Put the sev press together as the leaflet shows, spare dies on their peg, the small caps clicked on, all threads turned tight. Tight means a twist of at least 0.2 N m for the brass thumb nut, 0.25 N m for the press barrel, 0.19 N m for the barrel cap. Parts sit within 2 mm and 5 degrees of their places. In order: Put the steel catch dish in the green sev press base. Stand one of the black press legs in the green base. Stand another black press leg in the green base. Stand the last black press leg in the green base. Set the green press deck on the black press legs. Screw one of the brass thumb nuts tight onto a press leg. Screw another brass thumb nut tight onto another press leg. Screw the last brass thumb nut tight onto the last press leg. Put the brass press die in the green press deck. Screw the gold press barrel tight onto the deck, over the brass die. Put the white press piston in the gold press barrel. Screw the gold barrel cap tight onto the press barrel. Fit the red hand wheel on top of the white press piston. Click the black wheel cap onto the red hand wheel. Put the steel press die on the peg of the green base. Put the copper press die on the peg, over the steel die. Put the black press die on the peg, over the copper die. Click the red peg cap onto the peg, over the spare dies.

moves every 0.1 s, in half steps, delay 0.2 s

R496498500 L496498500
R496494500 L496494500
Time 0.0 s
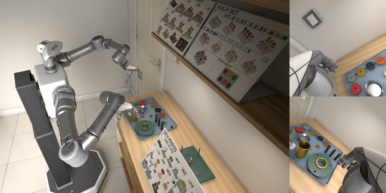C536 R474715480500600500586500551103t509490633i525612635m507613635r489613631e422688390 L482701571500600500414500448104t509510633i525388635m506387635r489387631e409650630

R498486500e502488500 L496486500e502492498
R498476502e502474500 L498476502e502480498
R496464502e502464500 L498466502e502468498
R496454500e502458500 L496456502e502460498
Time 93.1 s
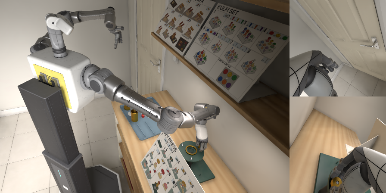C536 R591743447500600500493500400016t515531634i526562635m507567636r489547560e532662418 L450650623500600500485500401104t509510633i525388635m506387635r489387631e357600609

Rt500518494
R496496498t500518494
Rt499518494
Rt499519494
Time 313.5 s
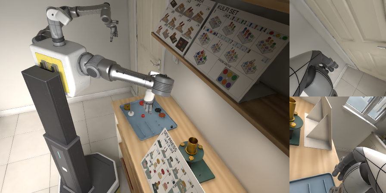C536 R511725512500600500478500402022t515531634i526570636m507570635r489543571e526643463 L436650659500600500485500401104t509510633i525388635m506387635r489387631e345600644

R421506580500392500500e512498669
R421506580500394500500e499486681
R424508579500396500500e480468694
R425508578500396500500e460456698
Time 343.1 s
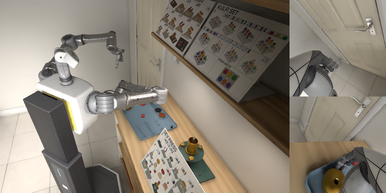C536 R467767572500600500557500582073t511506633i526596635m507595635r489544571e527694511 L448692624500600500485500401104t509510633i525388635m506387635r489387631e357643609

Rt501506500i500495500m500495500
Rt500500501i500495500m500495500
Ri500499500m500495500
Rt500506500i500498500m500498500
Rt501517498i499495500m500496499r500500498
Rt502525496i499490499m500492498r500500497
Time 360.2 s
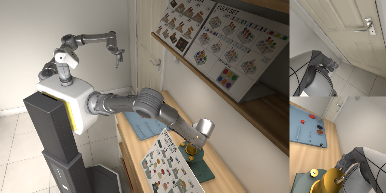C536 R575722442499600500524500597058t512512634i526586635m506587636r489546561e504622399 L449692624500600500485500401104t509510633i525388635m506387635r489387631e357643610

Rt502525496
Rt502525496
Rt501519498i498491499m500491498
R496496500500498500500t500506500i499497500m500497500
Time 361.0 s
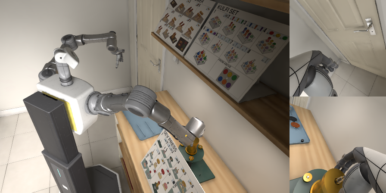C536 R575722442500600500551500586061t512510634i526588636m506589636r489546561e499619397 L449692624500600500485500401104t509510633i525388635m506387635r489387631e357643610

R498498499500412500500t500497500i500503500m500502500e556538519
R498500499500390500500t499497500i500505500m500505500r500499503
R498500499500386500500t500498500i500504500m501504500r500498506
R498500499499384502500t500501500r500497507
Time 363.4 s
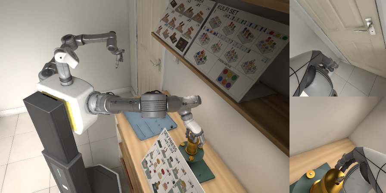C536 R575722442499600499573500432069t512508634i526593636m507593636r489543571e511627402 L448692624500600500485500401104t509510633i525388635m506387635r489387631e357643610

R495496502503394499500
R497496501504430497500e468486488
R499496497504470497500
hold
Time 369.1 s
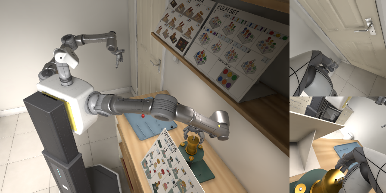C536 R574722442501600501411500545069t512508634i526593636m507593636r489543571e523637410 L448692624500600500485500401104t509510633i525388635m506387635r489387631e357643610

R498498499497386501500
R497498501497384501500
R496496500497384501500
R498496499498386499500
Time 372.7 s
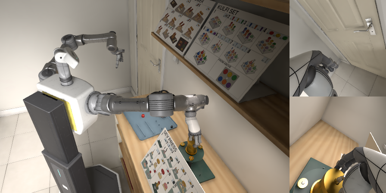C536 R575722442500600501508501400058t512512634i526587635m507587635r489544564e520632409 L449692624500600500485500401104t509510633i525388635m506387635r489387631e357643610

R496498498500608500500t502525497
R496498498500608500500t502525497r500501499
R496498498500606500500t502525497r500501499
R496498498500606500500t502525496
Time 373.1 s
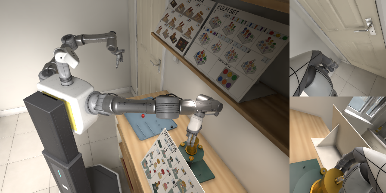C536 R575722442500600500436500423058t512513634i526587635m507587635r489545561e527640415 L449692624500600500485500401104t509510633i525388635m506387635r489387631e357643610

R496498498500608500500t502525496
R496498498500608500500t502525496
R496498498502608501500t502525496
R496498498503606499500t501525496
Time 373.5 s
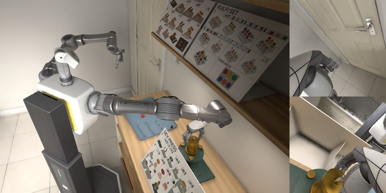C536 R575723442500600499401500488058t512513634i526587636m507587635r489546560e529643415 L449692624500600500485500401104t509510633i525388635m506387635r489387631e357643610

R496498498501606498500t501525497e471468473
R496496498501598498500t501525497
R496498498503584499500t501525496
R496498500500494500500t502526496
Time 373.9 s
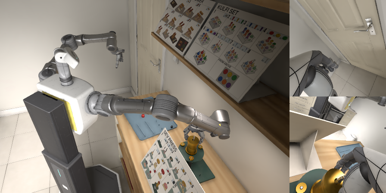C536 R575723442500600499418501558058t512512634i527587636m507587635r489546560e525638411 L448692624500600500485500401104t509510633i525388635m506387635r489387631e357643610

Rt502525496
Rt502525496
Rt501526496
Rt501525496
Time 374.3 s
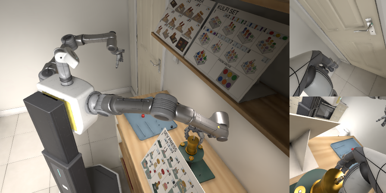C536 R575723442499600499422500562058t512513634i525587636m506586635r489546560e523636410 L449693624500600500485500401104t509510633i525388635m506387635r489387631e357643610

Rt501525496
R496498498500516500500t501525496
R496498498500538500500t501525496
R496496498500536500500t501525496
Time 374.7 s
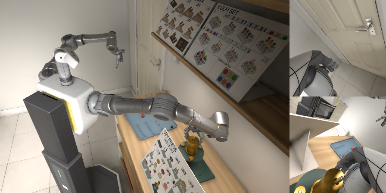C536 R575723443500600499423500563058t512512634i525587636m506586635r489546560e523636410 L449692624500600500485500401104t509510633i525388635m506387635r489387631e357643610

R495496497t501525496
Rt501525496
Rt501526496
Rt501526496
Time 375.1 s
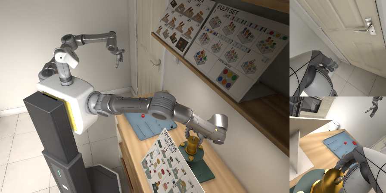C536 R575723442499600499435500576058t512512634i526586636m508586635r489546560e521634409 L448692624500600500485500401104t509510633i525388635m506387635r489387631e357643610

Rt501526496
R496496498500500500500t501526496
Rt501526496
Rt501526496
Rt501525496
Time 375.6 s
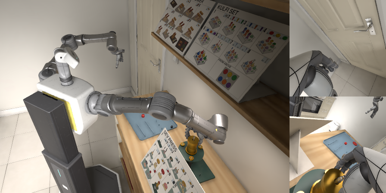C536 R575723443499600499434500575058t512512634i526586636m508586635r489546560e521634409 L449692624500600500485500401104t509510633i525388635m506387635r489387631e357643610

Rt501524497i499490499m499490498
Rt500512499i499495499m499495499
Rt500500499i499500500m501500500
Rt500499500i500501500m500501500
Ri500501500
Rt500500501i500501500m500501500
Rt500499500i500502500m500501500
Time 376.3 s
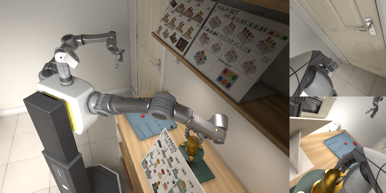C536 R575723442499600499434500575062t512509634i526588636m508588635r489546560e521634409 L448692624500600500485500401104t509510633i525388635m506387635r489387631e357643610

Rt499496500i500505500m500505500r500499501
Rt500497500m500506500r500498505
Rt500499500i499503500m500504500r500498508
R496498500t500502500r500499508
Rr500499506
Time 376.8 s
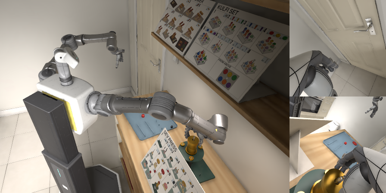C536 R575723442499600499435500576069t511507634i526592636m507592635r489545562e521634409 L449692624500600500485500401104t509510633i525388635m506387635r489387631e357643610

Rm499499500
Rr500500502
hold
hold
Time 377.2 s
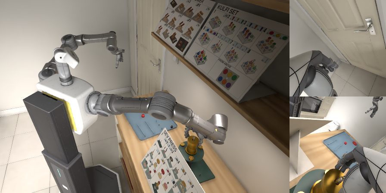C536 R575723442499600499435500576069t512508634i525593636m507593635r489543570e521634409 L449692624500600500485500401104t509510633i525388635m506387635r489387631e357643610

R498482499501502498500t500502500i500499500m500499500
R498456499t500507500i500497500m500497500r500500498
R487436516499490497500t500502500i500499500m500499500r500499500
R474436540498472499500t500499500m500501500r500500501
R459460569500452500500
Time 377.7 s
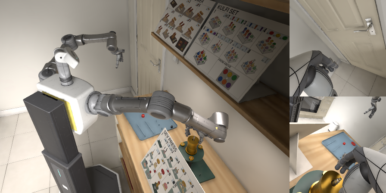C536 R575717442500600499435500576063t512512634i525591636m506591635r489544570e520632408 L449692624500600500485500401104t509510633i525388635m506387635r489387631e357643610

R451496587501438503500i500501500
R448522597501432503500
R446534601499430502500
R445534600500428500500
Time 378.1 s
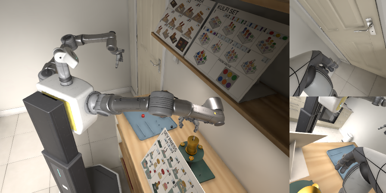C536 R567712457500600499412501548066t512510634i525592636m506593635r489544572e520632410 L448692624500600500485500401104t509510633i525388635m506387635r489387631e357643610

R443532599502428501500
R443532599502430501500
R445534600499430502500
R446534601499430502500
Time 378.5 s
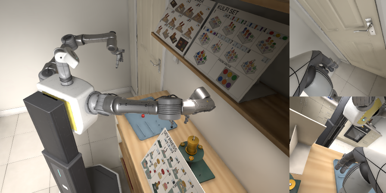C536 R556719478501600499400501499067t512510634i525592636m506593635r489544572e530643417 L449692624500600500485500401104t509510633i525388635m506387635r489387631e357643610

R446534601500430500500e546572601
R445532598500432500500
R444530597500432500500
R443532599502430501500e520550624
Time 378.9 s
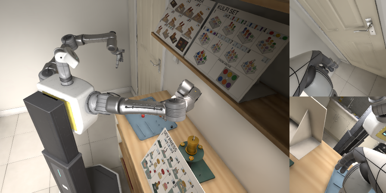C536 R546727499501600499413500451067t512510634i525593636m506593635r489544572e540659434 L449692624500600500485500401104t509510633i525388635m506387635r489387631e357643610

R443534599502430501500e511524633 Le504502500
R445534600500430500500e501504639 Le504500500
R445532598501430498500e491490640 Le504500500
R444532597501430498500e480484639
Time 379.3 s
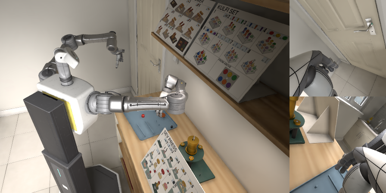C536 R535734519500600500447500415067t512510634i525593636m506593635r489544572e545668458 L449692624500600500485500401104t509510633i525388635m506387635r489387631e357643609

R444532597501430498500e468474640
R445532598500430500500e457470640
R445532598502430501500e449482634
R445532598502430501500e445500620
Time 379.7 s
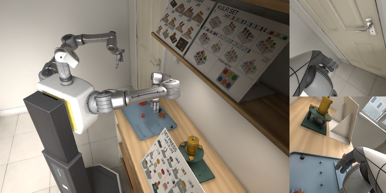C536 R524742540500600500495500400067t512510634i525593636m506593635r489544572e541664486 L448692624500600500485500401104t509510633i525388635m506387635r489387631e357642609

R446534596503430499500
R445534598503430499500
R445532598503430499500
R445532595503432499500
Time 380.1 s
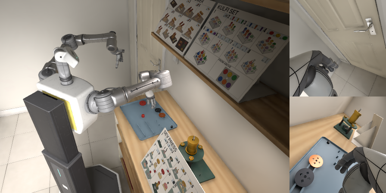C536 R513749560500600499544499410067t512510634i525593636m506593635r489544572e530663511 L448692624500600500485500401104t509510633i525388635m506387635r489387631e357642609

R446534593503432499500
R452530581502440501500
R462522566502452501500
R476514541504470500500
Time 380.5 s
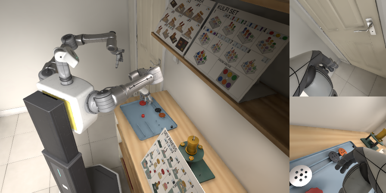C536 R503756580500600499581499442067t512510634i525593636m506593635r489544572e518666528 L448692624500600500485500401104t509510633i525388635m506387635r489387631e357642609

R490506515
R498500499502498501500
hold
hold
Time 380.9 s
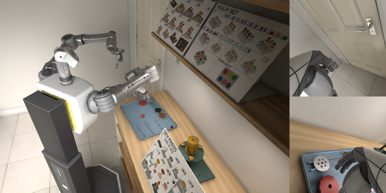C536 R498759588500600500591500458067t512510634i525593636m506593635r489544572e511667534 L448692624500600500485500401104t509510633i525388635m506387635r489387631e357642609

hold
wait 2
R502500496
hold
hold
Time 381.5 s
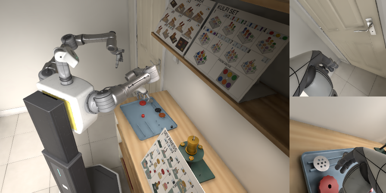C536 R498759588500600499591500458067t512510634i525593636m506593635r489544572e512667534 L448692624500600500485500401104t509510633i525388635m506387635r489387631e357642609

hold
R496516498
R496534500
R496540498
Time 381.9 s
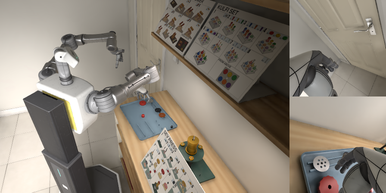C536 R499759588500600500590500457067t512510634i525593636m506593635r489544572e512667533 L448692624500600500485500401104t509510633i525388635m506387635r489387631e357642609

R499530497
R499518497
hold
hold
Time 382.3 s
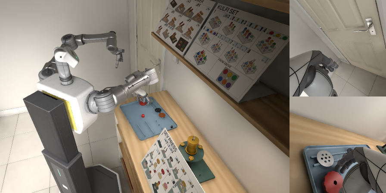C536 R498767588500600499591500457067t512510634i525593636m506593635r489544572e510672535 L448692624500600500485500401104t509510633i525388635m506387635r489387631e357642609

R499498497
Rt500501500i500499500m500498500
Rt501504500i500496500m500495500
hold
Rt501504500i500495500m500495500
Rt501504500i500495500m500495500
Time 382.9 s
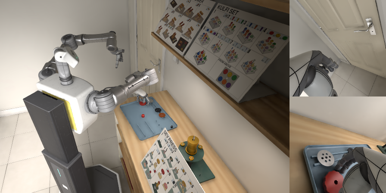C536 R498767588500600499590500457064t512511634i525591636m506591635r489544572e510672535 L448692624500600500485500401104t509510633i525388635m506387635r489387631e357642609

Rt501504500i500495500m500495500
Rt501504500i500495500m500495500
Rt500503500i500499500m500499500
Rt501510499i500496499m500497499r500500498
Rt501517498i499494499m500494498r500500497
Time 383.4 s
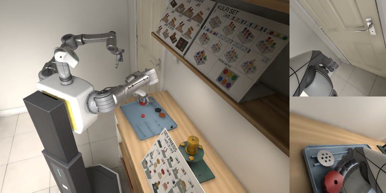C536 R498767588500600499590500457054t513514634i526585636m506585636r489544572e510672535 L448692624500600500485500401104t509510633i525388635m506387635r489387631e357642609

R499494497t501518497i499492499m500492498r500500497
R500472496t501518497i499490499m500491498r500500497
R504446488t501518497m500490498r500500497
R515424467t501517497r500500497
R529418441500498500500t501518497m500491498r500500497
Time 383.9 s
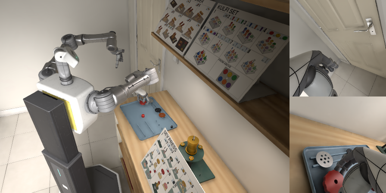C536 R499764587500600500590500457052t513517634i526585635m506584635r489544568e511671534 L448692624500600500485500401104t509510633i525388635m506387635r489387631e357642609

R541428420t501518497r500501497
R546442409t501518497r500501497
R550454402t501518497r500501497
R552458399498498499500t501518497
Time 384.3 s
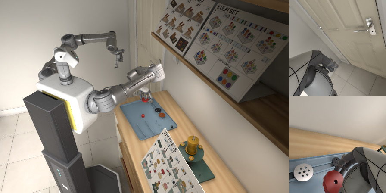C536 R505749575500600501591500458052t513516634i526584635m507584635r489544564e520659525 L448692624500600500485500401104t509510633i525388635m506387635r489387631e357642609

R553462397t501518497r500501498
R551464396t501518497
R551464396497498501500t501518497r500502499e538466395
R553464397t501518497e532466390
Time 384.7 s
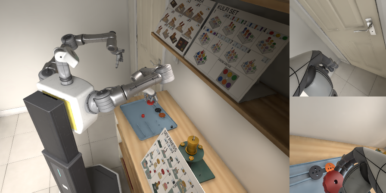C536 R516741555500600501591500459052t513516634i526584635m507584635r489545561e532650506 L448692624500600500485500401104t509510633i525388635m506387635r489387631e357642609

R552464399t501518497e525468386
R550464398t501518497e517474382
R550464398498498499500t501518497e510480379
R550464398t501518497e504482369
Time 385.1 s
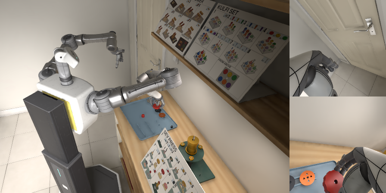C536 R527734534500600501592500461052t513516634i526584635m507584635r489547560e539643482 L448692624500600500485500401104t509510633i525388635m506387635r489387631e357642609

R550464398t501518497
R550464398t501518497
R549464399498498499500t501518497
R549464399t501518497
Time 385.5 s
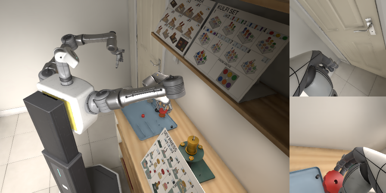C536 R538727513500600501592500462052t513516634i526584635m507584635r489547560e540639453 L449692624500600500485500401104t509510633i525388635m506387635r489387631e357642609

R549464399t501518497
R549464399t501518497
R549464399500498500500t501518497
R548464401t501518497e435530388
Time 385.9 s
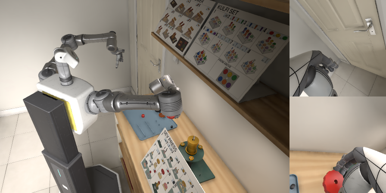C536 R548720492500600500593500463052t513516634i526584635m507584635r489547560e532640424 L449692624500600500485500401104t509510633i525388635m506387635r489387631e357642609

R549462399498498499500t501518497
R549464399t501518497
R550464398t501518497
R549464399501498498500t501518497e434522437
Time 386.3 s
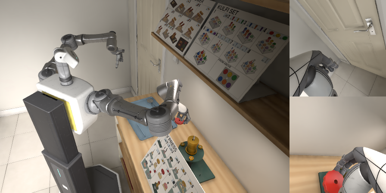C536 R559712472499600500593501464052t513516634i526584635m507584635r489547560e518646399 L448692624500600500485500401104t509510633i525388635m506387635r489387631e357642610

R548466401t501518497e440524447
R546474405t501518497e449520459
R537492422t501518497e466512475
R527510446498500499500t501518497e479508484
